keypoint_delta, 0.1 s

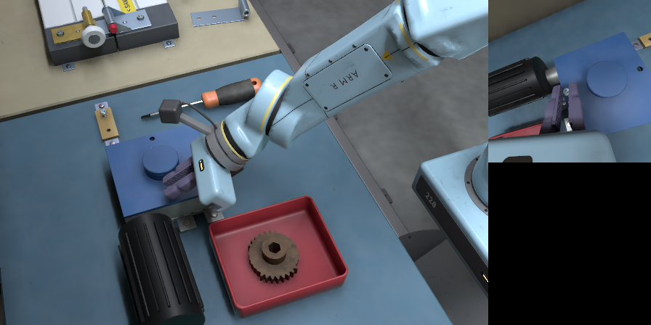R -99 619 453, -77 62 -14, -18 0 98, 10. Camera 698, 0 78 62, 100 0 0

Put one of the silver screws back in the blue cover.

R500505499499500504501500496
